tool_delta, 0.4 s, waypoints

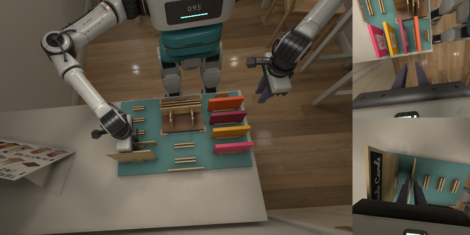R -240 814 213, 0 100 0, -6 0 100, 17. L 257 672 345, 0 100 0, -6 0 100, 28. Base. Camera 888, -7 93 37, 100 8 0

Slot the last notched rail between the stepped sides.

R500500500500500501483 L501500501500500500500 B499500500
